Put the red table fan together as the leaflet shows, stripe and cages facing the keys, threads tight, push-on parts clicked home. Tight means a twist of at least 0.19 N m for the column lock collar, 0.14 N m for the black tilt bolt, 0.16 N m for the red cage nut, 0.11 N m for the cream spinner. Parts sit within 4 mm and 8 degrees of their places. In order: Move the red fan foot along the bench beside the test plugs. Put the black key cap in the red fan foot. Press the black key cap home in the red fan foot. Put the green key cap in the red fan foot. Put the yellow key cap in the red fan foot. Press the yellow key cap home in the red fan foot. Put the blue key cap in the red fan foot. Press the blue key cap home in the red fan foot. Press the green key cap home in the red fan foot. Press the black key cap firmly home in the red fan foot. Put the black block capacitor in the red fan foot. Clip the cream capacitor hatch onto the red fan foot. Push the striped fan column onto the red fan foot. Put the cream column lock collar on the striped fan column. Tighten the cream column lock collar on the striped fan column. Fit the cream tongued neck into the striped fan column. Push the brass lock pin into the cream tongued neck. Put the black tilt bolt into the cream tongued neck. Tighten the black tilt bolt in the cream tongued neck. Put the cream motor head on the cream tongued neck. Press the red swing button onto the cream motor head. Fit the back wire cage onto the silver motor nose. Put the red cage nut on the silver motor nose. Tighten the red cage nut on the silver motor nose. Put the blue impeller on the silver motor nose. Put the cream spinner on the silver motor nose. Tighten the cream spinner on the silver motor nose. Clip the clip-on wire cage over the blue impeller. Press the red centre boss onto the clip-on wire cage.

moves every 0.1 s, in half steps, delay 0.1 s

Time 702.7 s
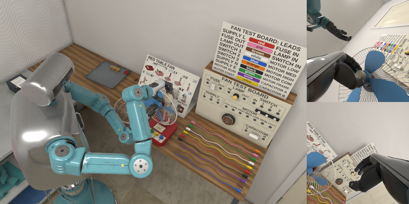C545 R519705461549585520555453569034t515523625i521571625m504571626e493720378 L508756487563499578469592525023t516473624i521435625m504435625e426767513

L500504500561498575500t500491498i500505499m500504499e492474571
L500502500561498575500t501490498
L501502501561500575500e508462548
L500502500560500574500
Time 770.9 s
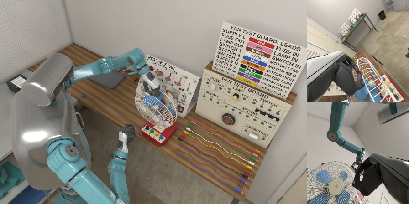C545 R482756454562499578473406521000t517539606i519551608m506544568e471754344 L505725484503600508417498556002t517467607i519444608m506456563e439716533

L515494519496500504500
L515496519496500504500
L512498516496500504500
L512498514497500503500
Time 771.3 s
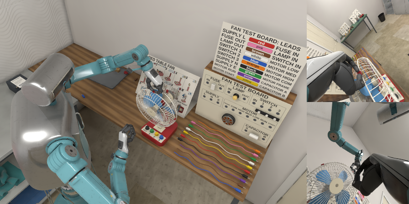C545 R482756454562499578473406521000t517539606i519551608m506544568e471754344 L508724488499600505418497557002t518467607i519444608m506456563e440715532

L507496510
L504498504
L503498503500500500500
hold
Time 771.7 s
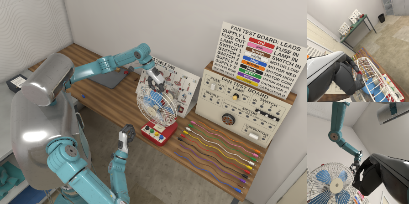C545 R482756454562499578473406521000t517539606i519551608m506544568e471754344 L509724489498600504418496557002t518467607i519444608m506456563e440715532

hold
hold
hold
R518500522 L502500504497500500500
R536500544 L505500507
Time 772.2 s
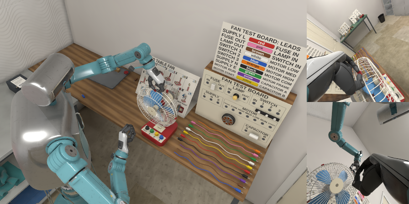C545 R483756455563499578473406521000t517539606i519551608m506544568e471755345 L509723490498600503418497557002t518467607i519444608m506456563e440715532

R543498556 L507500510499500501500
R543498556 L507498510499500501500
R543498553 L506498508499500501500
R543500553 L506498508497500500500
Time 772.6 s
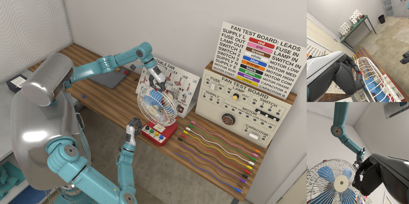C545 R493756467562499578472406521000t517539606i519551608m506544568e476757356 L511723492497600502418496557002t518467607i519444608m506456563e440714531

R543500553e521498551 L507498507497500500500
R539498549 L507500507499500501500
R531498540 L504498504
R524500530
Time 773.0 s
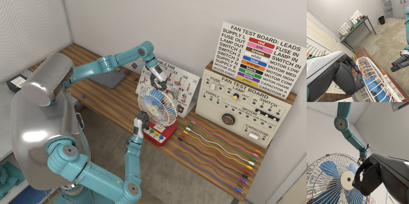C545 R501756478562499578473406521000t517539606i519551608m506544568e479757366 L512723493496600500418497557002t518467607i519444608m506456563e440713531

R519500523 L500498500500500500500
R515500519
R510500512
R507500507
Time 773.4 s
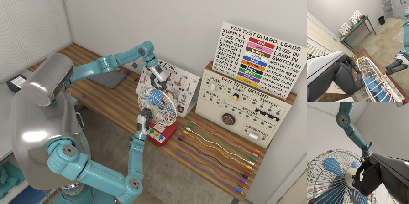C545 R505755482562499578473406521000t517539606i519551608m506544568e480757370 L512723493496600500418497557002t518467607i519444608m506456563e441713531

R503500503
hold
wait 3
R502500504t500501499
R506500508
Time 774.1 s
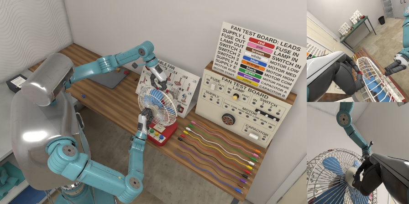C545 R505755483562499578473406521000t517539606i519551608m506544568e480757371 L512723493496600500418497557002t518467607i519444608m506456563e441713531

R507500510
R507500510 L499500501
L496500504497500497500
R501498501 L492500506495500493500
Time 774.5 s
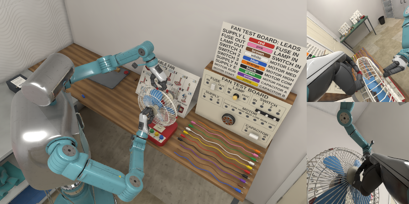C545 R506756485562499578473406521000t517539606i519551608m506544568e481757373 L512723493496600500418497557002t518467607i519444608m506456563e440714532

L490500507494500492500
L490500507495500493500
L490500507494500495500
L492500506494500495500
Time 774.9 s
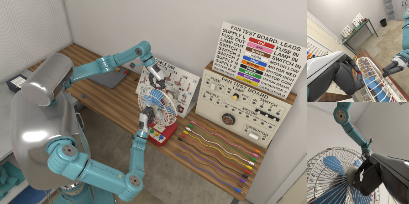C545 R506755485562499578473406521000t517539606i519551607m506544568e481757373 L510723494502600496418504556002t518467607i519444608m506456563e437718536

L496500504
L497500503499500499500
hold
hold
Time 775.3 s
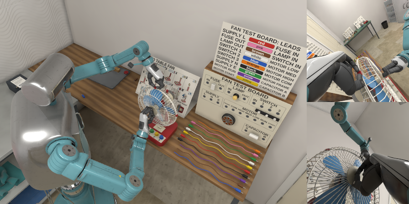C545 R507755484562499578473406521000t517539606i519551607m506544568e481757373 L509724495504600493418507556002t518467607i519444608m506456563e436719537

hold
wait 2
L490500507494500492500
L479504516488500484500
Rt500502500 L476506524484500479500
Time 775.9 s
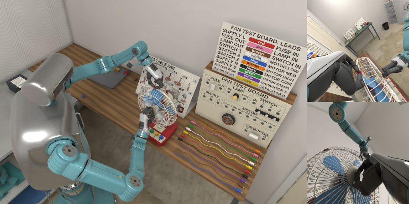C545 R507755484562499578473406521000t517539606i519551607m506544568e481757373 L507724496510599489418514556002t518467607i519444608m506456563e433723541

L475506521484500479500
L477508519485500481500
Rt501502499 L477510519485500481500
L477512519484500479500
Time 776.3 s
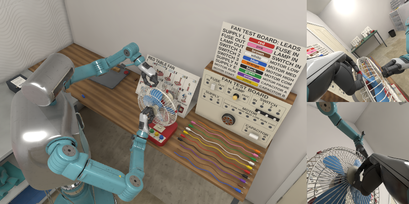C545 R507755484562499578473406521000t517539606i519551608m506544568e481757373 L503726500524594478422533553002t518467607i519444608m506456563e424734548

L477514519484502479500e446546526
L477516519485502481500
R500500500 L478516518484500482500
Rt500501499 L479518516482500481500
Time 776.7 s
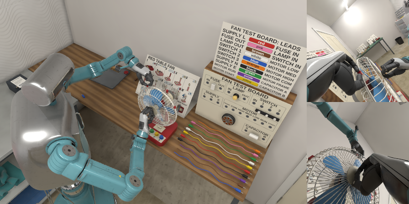C545 R507755484562499578473406521000t518539606i519551608m506544568e481757373 L498729504538586467428550548002t518467607i519444608m506456563e412744553

L479518516484500479500
L482518513487500482500
L486516512488500486500
L492510509491500492500
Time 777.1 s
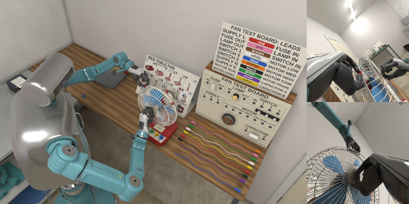C545 R506755484562499578473406521000t518539606i519551607m506544568e481757373 L495732506549577458436564542002t518467607i519444608m506456563e402753553

L496506504496500496500
hold
hold
hold
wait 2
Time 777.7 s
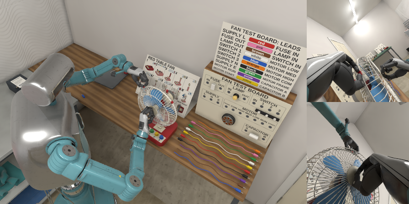C545 R507755485562499578473406521000t518539606i519551607m506544568e481757373 L495733507550575457437566541002t518467607i519444608m506456563e401755553

R501500501
R503500503
R503500506 L500500503
R505500507
R505500507i500499500 L500500503
R506500505 L501500501
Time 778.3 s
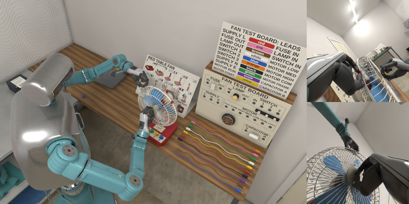C545 R507755485562499578473406521000t518539606i519550607m506544568e481757373 L495733507550575457437566541002t518467607i519444608m506456563e401755553

R506502505
R505502507
Rt501504498i501497499
Rt501508496i501494497m500500499
Rt501508496i501493496m500500497
Rt501508497i501493497
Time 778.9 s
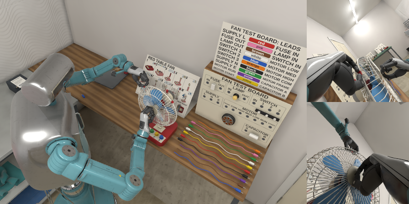C545 R507755485562499578472406520000t518540605i520550606m506544567e481757374 L495733508550575457437566541002t518467607i519444608m506456563e401755553

Rm500500497
R500504503m500501498
R500502500t501508496m500501498
R499502499
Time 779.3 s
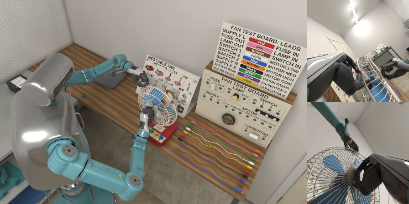C545 R507755485562499578473406521000t518540606i520550607m506545563e481757373 L495733507550575456437566541002t518467607i519444608m506456563e401755553

R496502496
R496500496 L497500500
R496500496
hold
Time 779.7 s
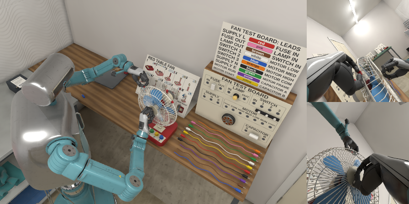C545 R506755484562499578473406521000t517540606i520550607m506545563e481757372 L495733507550575456437566541002t518467607i519444608m506456563e401755553

R499500499
Rt501506497i500494497m500500499
Rt500501499i499499499m500501498
Rt500500499i500500499m500500501
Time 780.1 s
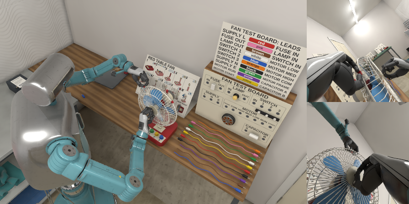C545 R506756484562499578473406521000t517540606i519550607m506546562e480757372 L495733507550575456437566541002t518467607i519444608m506456563e401755553

Ri501500499m500499503
Rm500498505
Ri500499500
Rm500500503 L500500500t500494496i501506496
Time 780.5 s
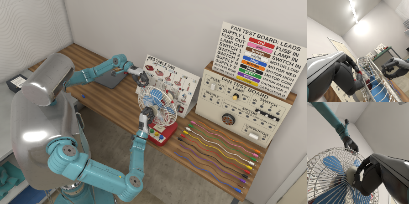C545 R506756484562499578473406521000t517539606i520551607m506544566e480757372 L495733507550575456437566541002t518467607i519444608m506456563e401755553

Lt500498499i500502499
Rm500500501 Lt500501500i500499500
Lt500502500i500499500
Lt500503501i500498500
Lt500503500i500497500
Lt500506501i499492500m500500502
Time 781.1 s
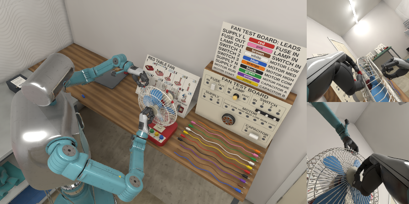C545 R506755484562499578473406521000t517539606i520551607m506544568e480757372 L495733507550575456437566541005t517469607i518442608m506456563e401755553

Rt501502500i500498499 Lt500508499i499488499m500501506
Lt500504499i499492499m500502507
Li499496500m500501507
Lm500500505
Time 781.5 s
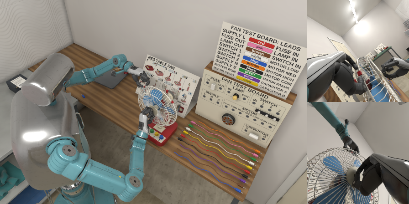C545 R506755484562499578473406521000t517539606i519551607m506544568e480757372 L495733507550575457437566541016t517476606i517431607m506457570e401755553

hold
Lm500499502
hold
hold
R488500484t500499500i500501500m500500501 L486482512
